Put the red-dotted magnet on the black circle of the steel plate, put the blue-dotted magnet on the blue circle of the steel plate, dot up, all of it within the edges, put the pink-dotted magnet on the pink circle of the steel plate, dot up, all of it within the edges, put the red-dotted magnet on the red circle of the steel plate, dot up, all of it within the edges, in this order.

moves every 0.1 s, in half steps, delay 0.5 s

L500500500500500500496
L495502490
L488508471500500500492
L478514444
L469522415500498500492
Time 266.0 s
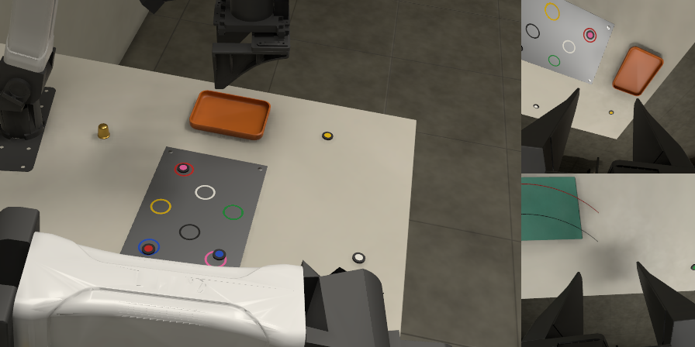C544 R509672328501600501499499600075 L497664471501600499499501600075

L462530395500494498500
L459538380500492498491
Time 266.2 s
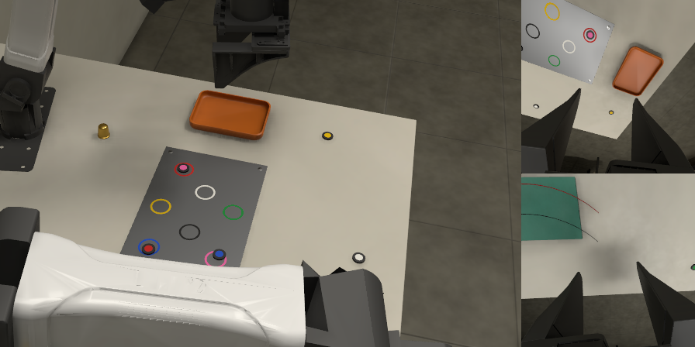C544 R509672328501600501499499600075 L497664471501600499499501600071

L458544372
L460548368500488496492
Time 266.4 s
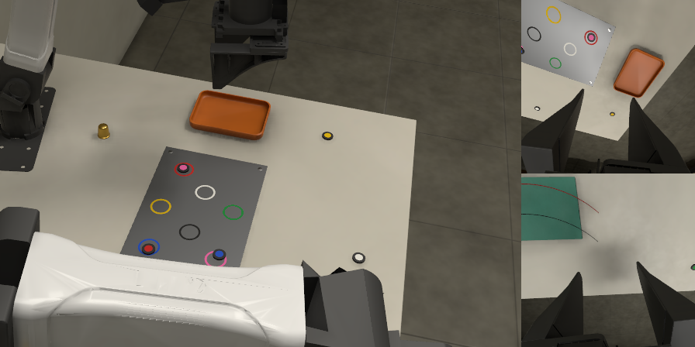C544 R509672328501600501499499600075 L496665469500600499501501600064

L460554368
L460558368500486494494
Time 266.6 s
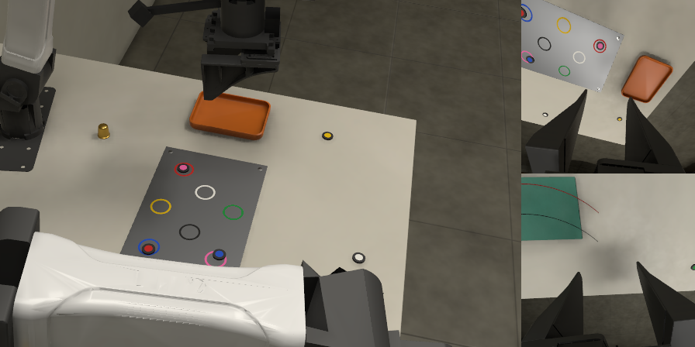C544 R509672328501600501499499600075 L493667463498600499503501600056

L462568371
L464576375500486496500
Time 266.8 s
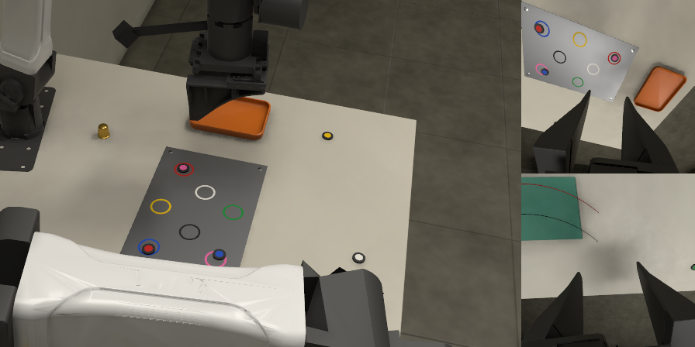C544 R509672328501600501499499600075 L489670454497600500504501600047

L471582389
L481588410
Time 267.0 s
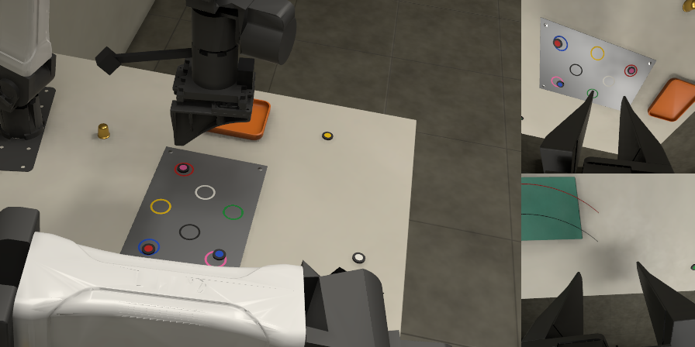C544 R509672328501600501499499600075 L484674442497600500505500600039

L491580435
L501568456496488494500
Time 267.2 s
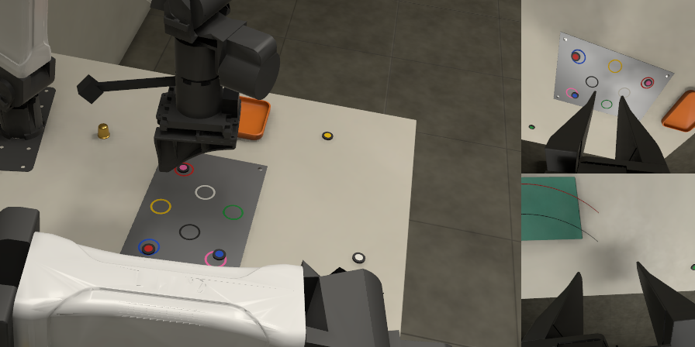C544 R509672328501600501499499600075 L481677435497600501505500600033

L508546473
L511528483
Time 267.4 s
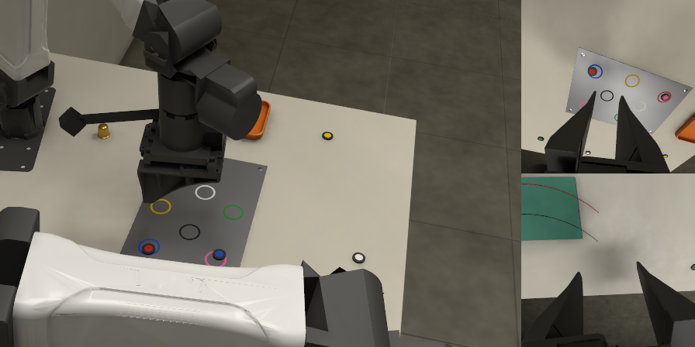C544 R509672328501600501499499600075 L477683426496600502504499600033

L511514489
hold
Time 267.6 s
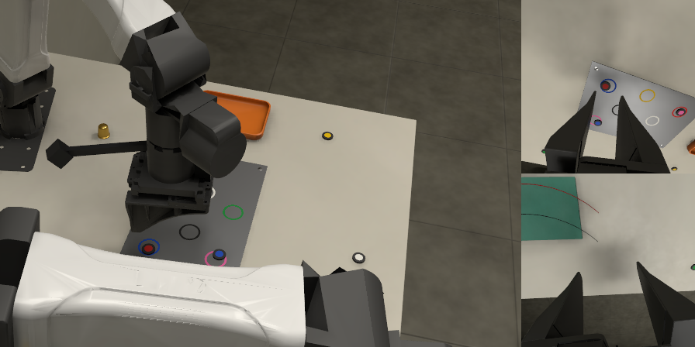C544 R509672328501600501499499600075 L474689420496600502503498600033

hold
L510502505502498500500
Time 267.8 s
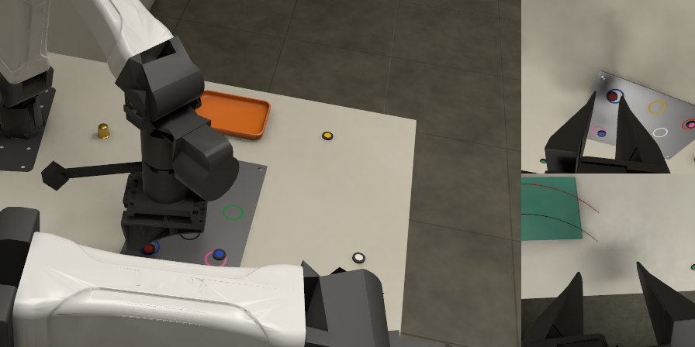C544 R509672328501600501499499600075 L473695417496600502500498600033

L517500517
L520502524504498502500
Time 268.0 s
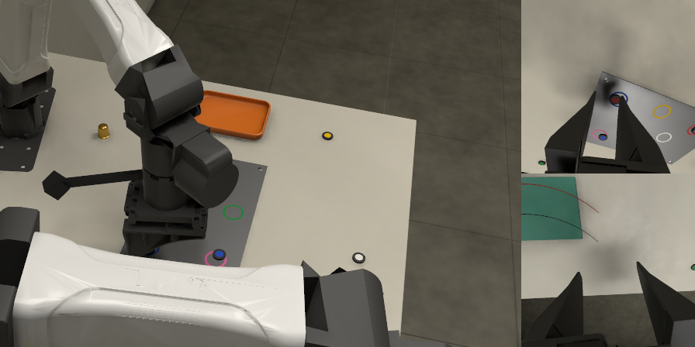C544 R509672328501600501499499600075 L474696416497600501499499600033

L520508526506500504500
L513512519
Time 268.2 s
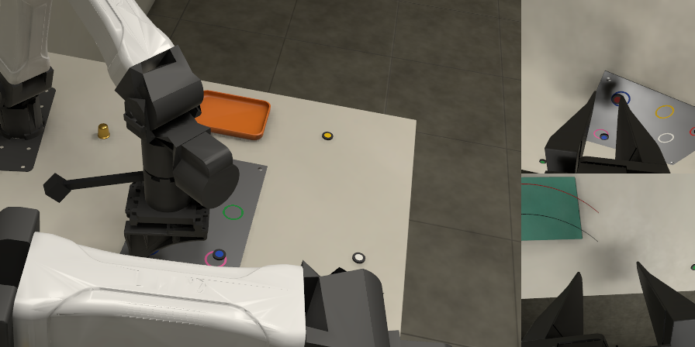C544 R509672328501600501499499600075 L475696416498600500499500600033

hold
hold
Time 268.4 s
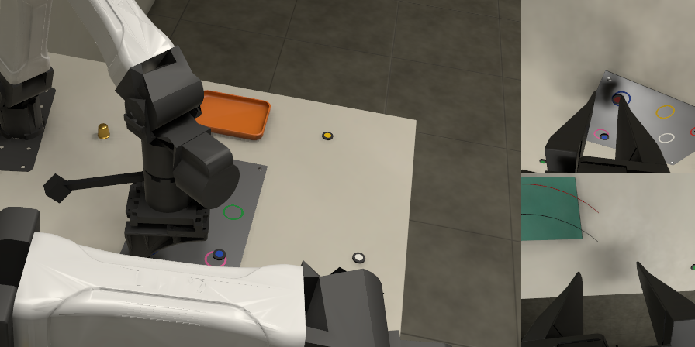C544 R509672328501600501499499600075 L475696416498600500498500600033

hold
L500502504
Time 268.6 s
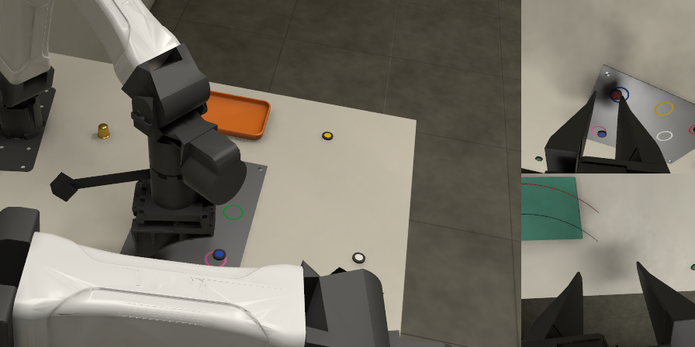C544 R509672328501600501499499600075 L477696417498600501497499600033

L502510506
L501516508500502498500
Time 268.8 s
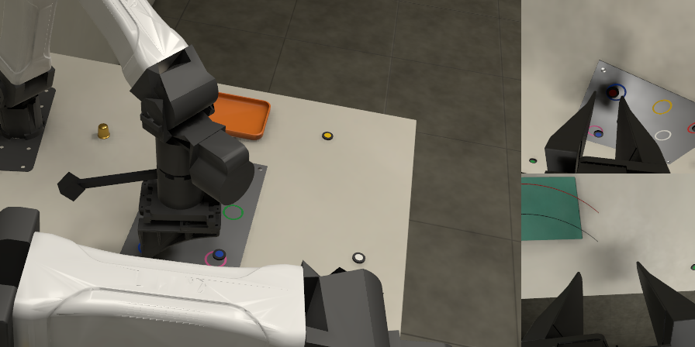C544 R509672328501600501499499600075 L478697419496600502496498600033

L501520508
L504518506500502498496
L508512501
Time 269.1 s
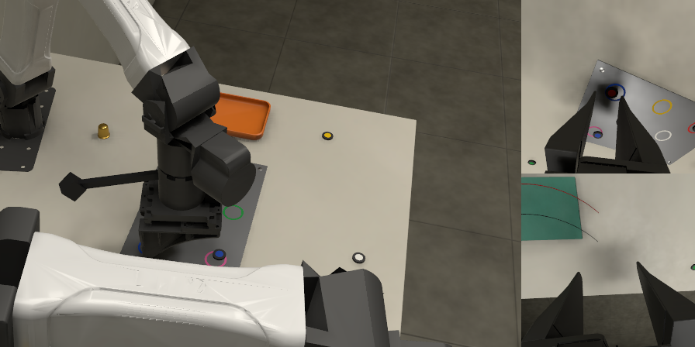C544 R509672328501600501499499600075 L478698419496600502497498600033

L508510501
hold
hold
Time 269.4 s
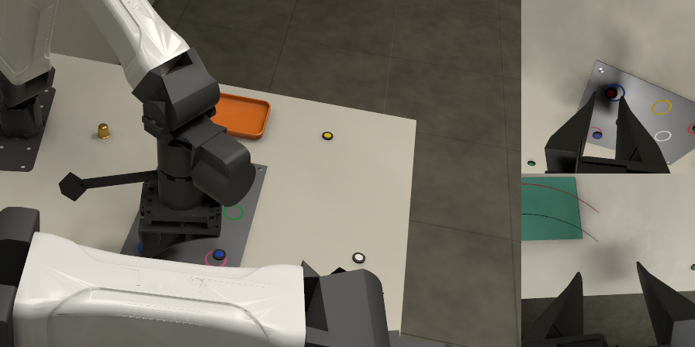C544 R509672328501600501499499600075 L477699420495600502497497600033

hold
hold
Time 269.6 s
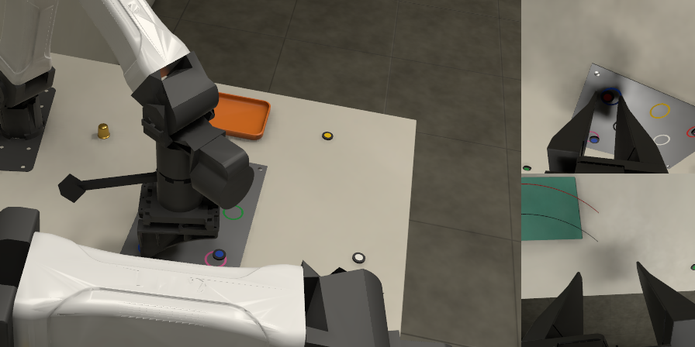C544 R509672328501600501499499600075 L477700420495600503497497600029

L504504502500502498484
hold
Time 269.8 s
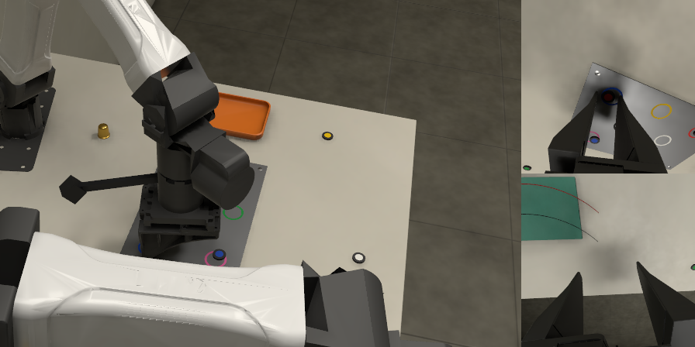C544 R509672328501600501499499600075 L478700420496600502497498600029

hold
hold
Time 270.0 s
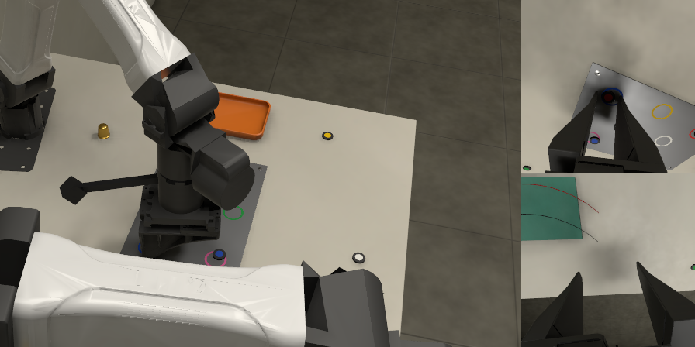C544 R509672328501600501499499600075 L478700420496600502497498600029

L506494502
L508480503500500498495
L521464510
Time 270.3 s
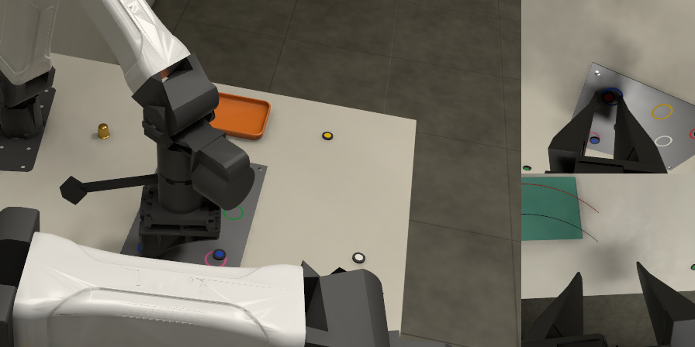C544 R509672328501600501499499600075 L478700420496600502497498600025

L540450523502502498500
L557456539
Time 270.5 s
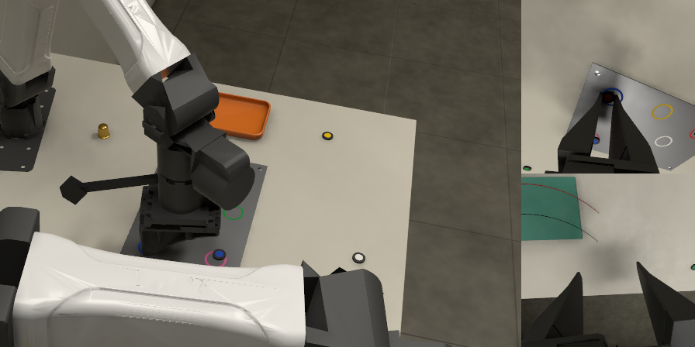C544 R509672328501600501499499600075 L478700420496600502497498600017

L564478551
L554506554506506506500
L537524545
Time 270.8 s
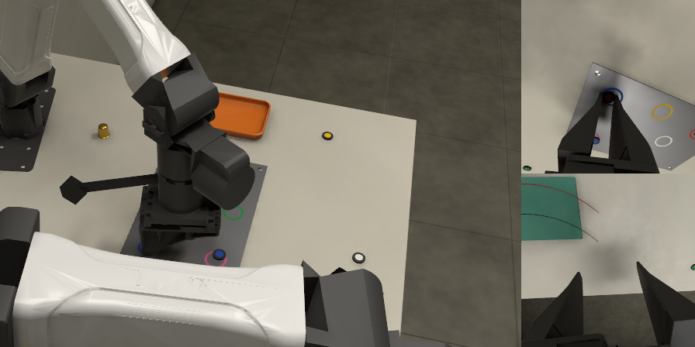C544 R509672328501600501499499600075 L478700420496600502497498600017

L520526530
hold
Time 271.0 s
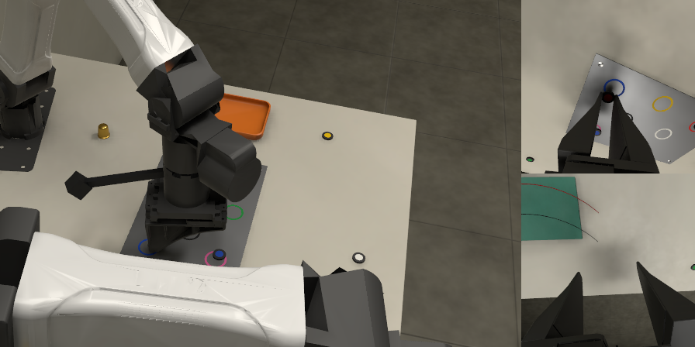C544 R509672328501600501499499600075 L481697420498600500496499600017

hold
hold
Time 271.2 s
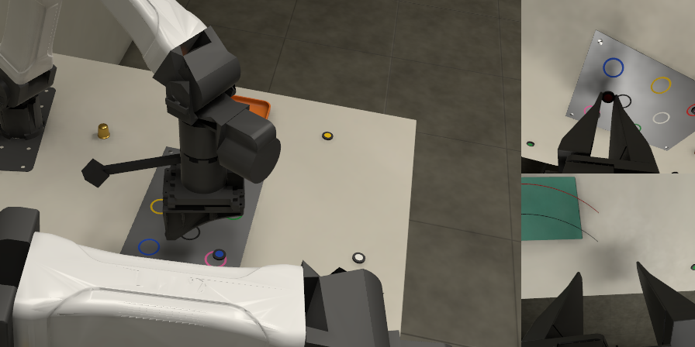C544 R509672328501600501499499600075 L487694422499600500495500600017

hold
L500512502502504498509
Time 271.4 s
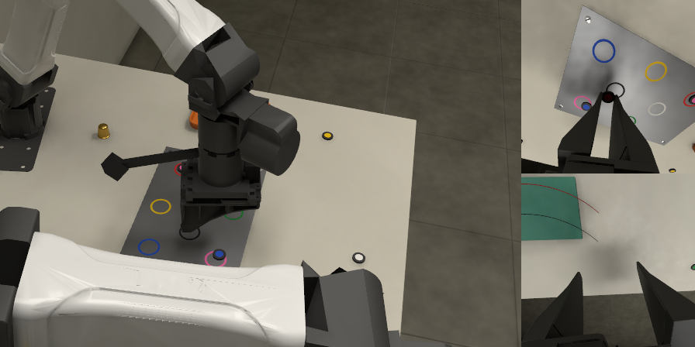C544 R509672328501600501499499600075 L490695426497600501495498600017

L498518504
L500520504
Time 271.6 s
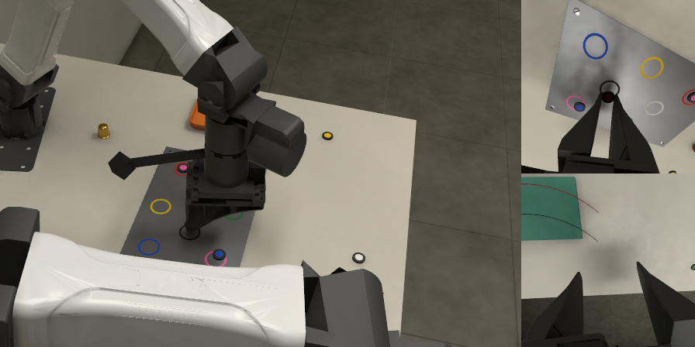C544 R509672328501600501499499600075 L491697428495600502496498600017

L502520502
L504520502500502498509
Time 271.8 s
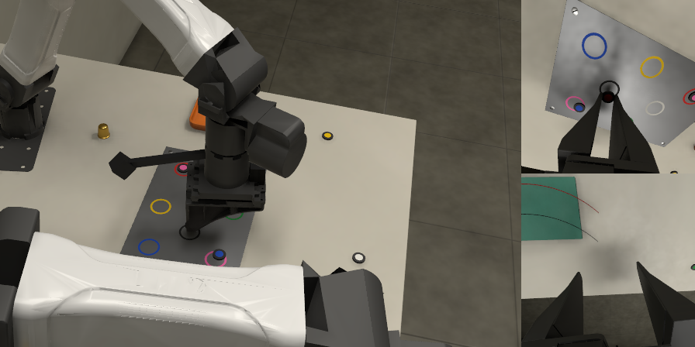C544 R509672328501600501499499600075 L491697428495600502497498600017

L504518500500502498516
hold
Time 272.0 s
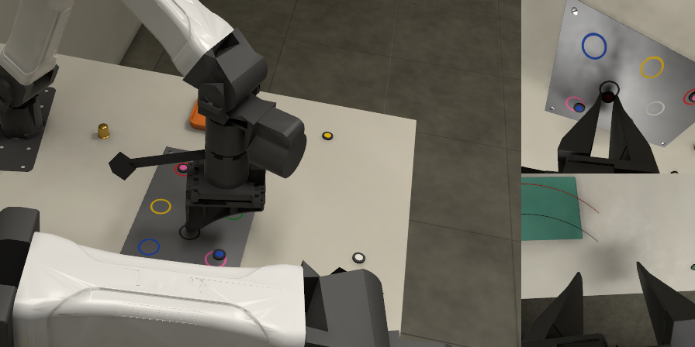C544 R509672328501600501499499600075 L491697428495600502497498600017

L506510500
hold
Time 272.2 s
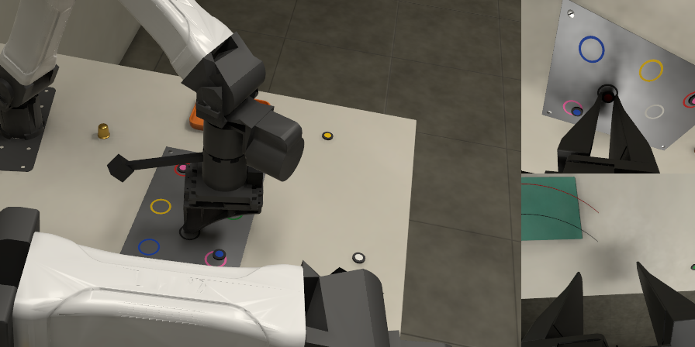C544 R509672328501600501499499600075 L490698428495600503497497600017

hold
L506492498
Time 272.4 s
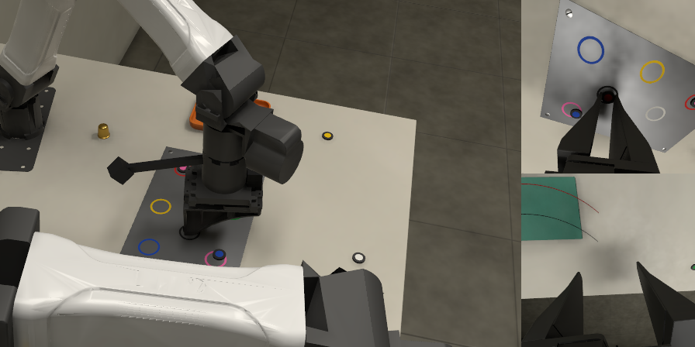C544 R509672328501600501499499600075 L490700428495600503497497600028

L511478493
L528462480
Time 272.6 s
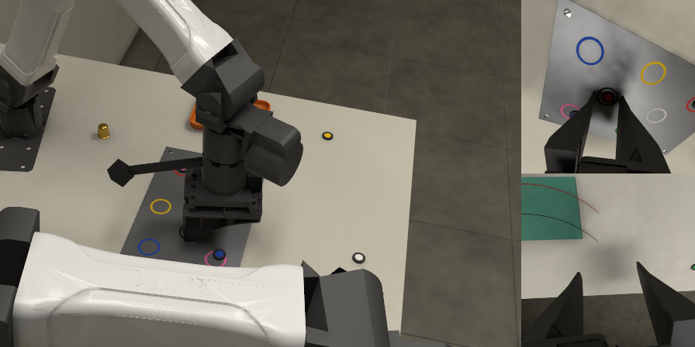C544 R509672328501600501499499600075 L490700428495600503497497600033

L541454467
L547472460
L543496457
L528516470
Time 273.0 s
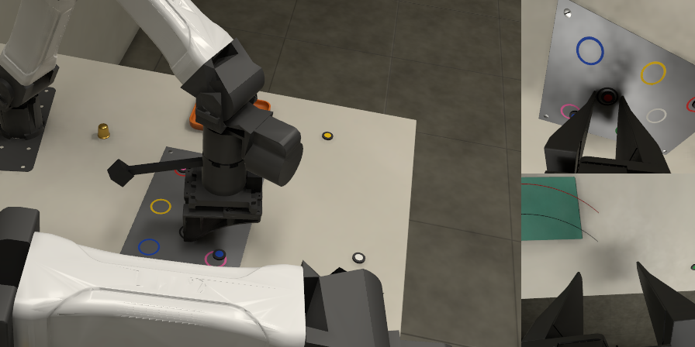C544 R509672328501600501499499600075 L490700428495600503497497600033

L513526483
hold
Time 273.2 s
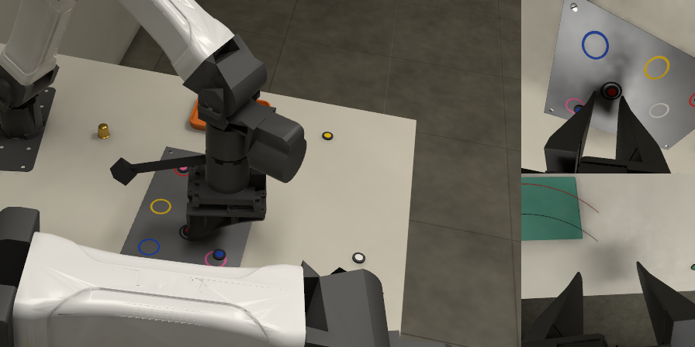C544 R509672328501600501499499600075 L492698427497600502498498600033

hold
L498504500502498502500
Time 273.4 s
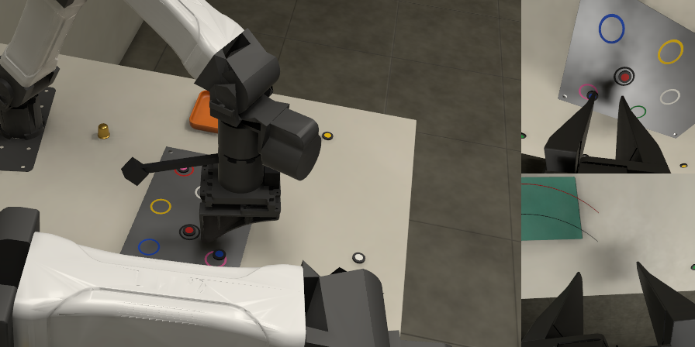C544 R509672328501600501499499600075 L498694423499600500498500600033

hold
L498504500
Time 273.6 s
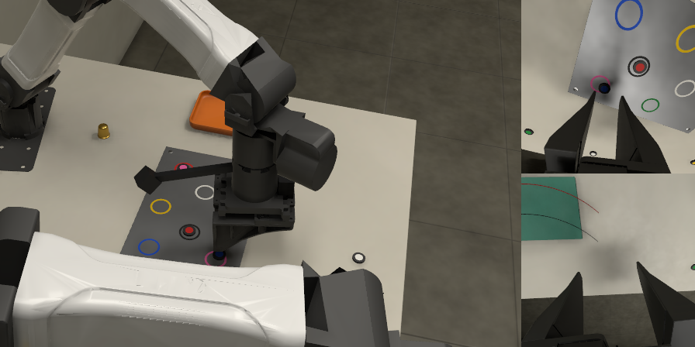C544 R509672328501600501499499600075 L501695419498600501499499600033

L498508500
L496514498500498500497
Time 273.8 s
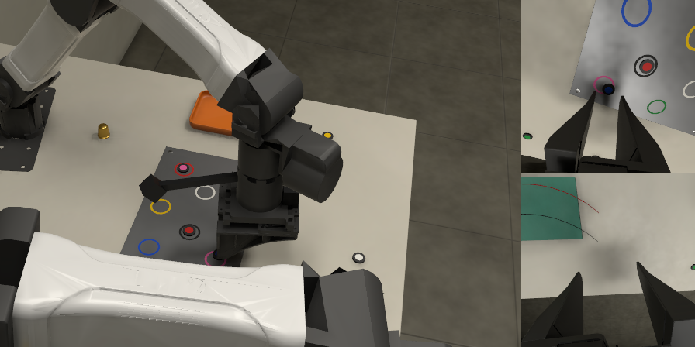C544 R509672328501600501499499600075 L502697419497600502499498600033

L498518496
L500518494500498498500
L503514492
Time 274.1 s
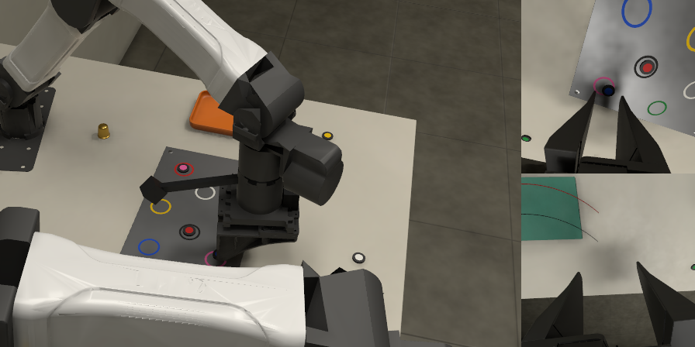C544 R509672328501600501499499600075 L502697419496600502499498600033

hold
L502510496
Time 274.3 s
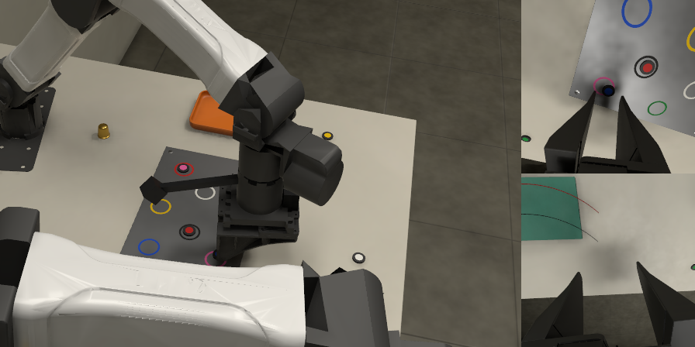C544 R509672328501600501499499600075 L502698419496600502499498600032

hold
hold
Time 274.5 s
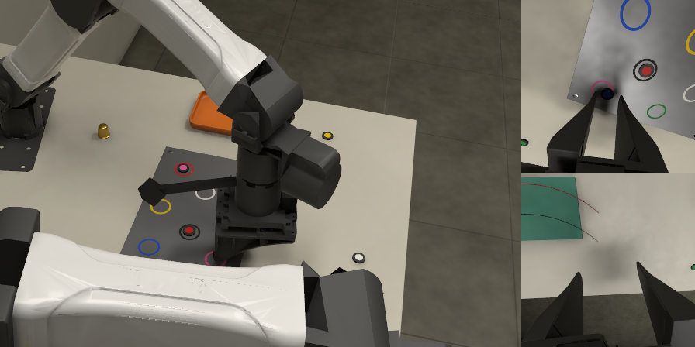C544 R509672328501600501499499600075 L501699419495600502499497600030

hold
L502504498500498498483
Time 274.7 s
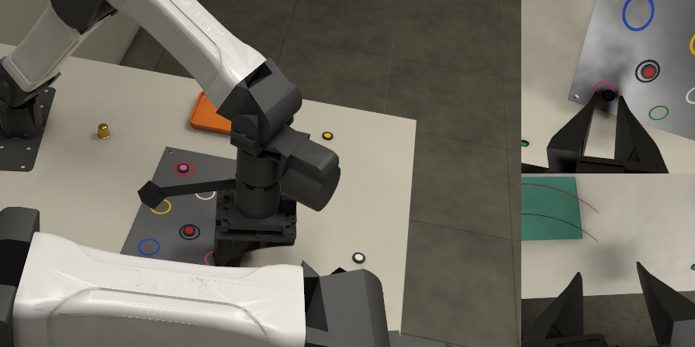C544 R509672328501600501499499600075 L501699418496600502499498600030

hold
hold
